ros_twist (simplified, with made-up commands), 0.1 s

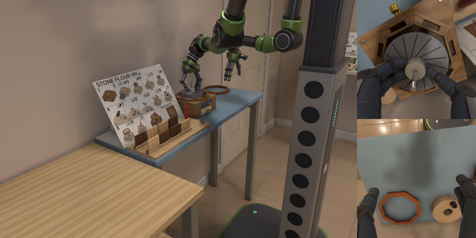R 435 -358 962, 0 1 -100, 0 100 1, 126, tips 0 -75 145, 12 75 146, -12 74 146. L 525 -55 951, -1 -3 -100, 50 87 -3, 32, tips 0 23 144, 12 -25 147, -12 -25 147. Base. Camera -346 1155 1387, 58 -72 -38, -79 -61 -3

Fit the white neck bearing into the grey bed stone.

right_twist: {linear: {x: 0.000, y: 0.000, z: 0.000}, angular: {x: 0.00, y: 0.00, z: 0.00}}
right_gripper: {position: 0.126}
right_thumb: {thumb_x: 0.000, thumb_y: 0.000, thumb_z: 0.000}
right_index: {index_x: 0.000, index_y: 0.000, index_z: 0.000}
right_middle: {middle_x: 0.000, middle_y: 0.000, middle_z: 0.000}
left_twist: {linear: {x: -0.002, y: 0.006, z: 0.052}, angular: {x: 0.00, y: 0.00, z: 0.00}}
left_gripper: {position: 0.037}
left_thumb: {thumb_x: 0.000, thumb_y: 0.012, thumb_z: 0.000}
left_index: {index_x: 0.000, index_y: 0.000, index_z: 0.000}
left_middle: {middle_x: 0.000, middle_y: 0.000, middle_z: 0.000}
cmd_vel: {linear: {x: 0.000, y: 0.000}, angular: {z: 0.00}}
